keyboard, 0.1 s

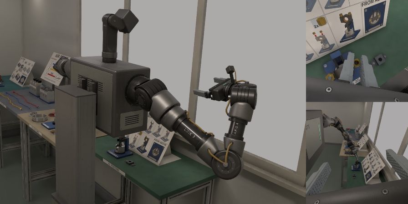R 241 301 1402, -57 7 82, 76 -33 56, 110. L -140 738 2036, 64 76 -1, -1 0 -100, 13. Base. Camera 920, 2 26 96, 100 -6 0

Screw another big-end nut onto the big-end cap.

L> d1 f1 w1 x13
